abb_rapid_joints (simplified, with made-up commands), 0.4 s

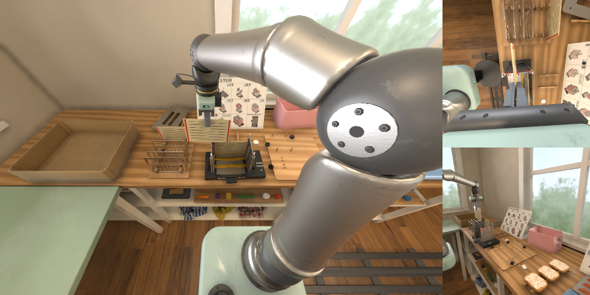R joints 17 6 46 100 -2 75 -62, 423 197 1126, 0 5 -100, 100 2 0, 2. Torso joints 474. Base. Camera 9 149 1481, 64 0 -77, 0 -100 0
MoveAbsJ [16.9,6.2,46.4,99.6,-1.9,74.6,-61.5], v10, fine, tool0;
g_MoveTo 2.2;
Set_torso [473.7];
Set_base [0.0,0.0,0.0];

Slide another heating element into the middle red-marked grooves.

MoveAbsJ [25.3,1.2,39.8,106.0,2.9,72.3,-78.2], v300, fine, tool0;
g_MoveTo 0.2;
Set_base [0.0,-0.2,0.0];
